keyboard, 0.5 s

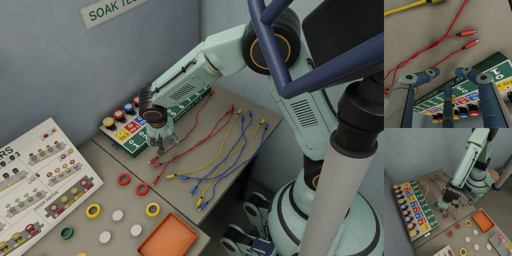R -119 716 563, 1 96 27, -91 -11 40, 36, tips 0 -27 147, 22 12 147, -23 13 146. Base. Camera 781, -2 76 65, 100 3 0

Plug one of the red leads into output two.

> a33 r8 s21 k13 q2 j1
